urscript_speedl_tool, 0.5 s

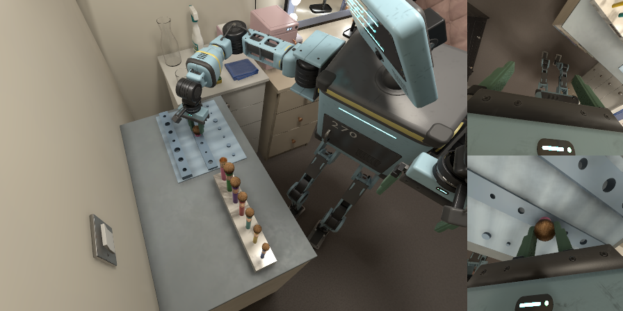R -162 770 680, 0 100 0, -91 0 42, 33. L 361 476 204, 0 100 0, -73 0 69, 110. Base. Camera 818, -1 82 58, 100 1 0

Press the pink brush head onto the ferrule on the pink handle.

speedl(in_tool([0.009, -0.012, -0.051, 0.00, 0.00, 0.00]), a=5) # right
rq_move(255) # right
speedl(in_tool([0.000, 0.000, 0.000, 0.00, 0.00, 0.00]), a=5) # left
rq_move(0) # left
set_base([0.000, 0.000, 0.000])
